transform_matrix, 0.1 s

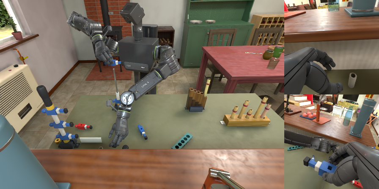R 457 -2 336, -15 47 -87, 96 29 -1, 16, tips 13 25 105, 20 53 105, 6 53 105, -8 36 47, -18 35 43. L 749 113 85, 36 -46 -81, -78 -63 0, 37, tips 13 -15 104, 20 -65 105, 5 -65 105, -8 -34 56, -18 -33 50. Base. Camera 1107 402 643, -77 -28 -58, -33 94 -3
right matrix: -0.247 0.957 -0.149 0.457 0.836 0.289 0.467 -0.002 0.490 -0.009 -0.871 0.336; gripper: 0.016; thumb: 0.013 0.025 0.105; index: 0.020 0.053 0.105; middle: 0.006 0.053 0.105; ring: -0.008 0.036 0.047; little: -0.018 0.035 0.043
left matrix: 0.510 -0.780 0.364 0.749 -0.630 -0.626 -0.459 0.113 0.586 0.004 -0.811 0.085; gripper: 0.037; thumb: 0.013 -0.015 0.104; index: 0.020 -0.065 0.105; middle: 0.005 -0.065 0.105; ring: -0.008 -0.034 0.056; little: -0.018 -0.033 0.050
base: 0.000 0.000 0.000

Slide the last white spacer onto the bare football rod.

right matrix: -0.239 0.960 -0.147 0.454 0.836 0.280 0.473 0.002 0.495 -0.010 -0.869 0.323; gripper: 0.001; thumb: 0.015 0.043 0.099; index: 0.019 0.044 0.102; middle: 0.005 0.046 0.102
left matrix: 0.509 -0.780 0.363 0.749 -0.632 -0.625 -0.458 0.113 0.584 0.004 -0.811 0.085; gripper: 0.038; little: -0.018 -0.033 0.049
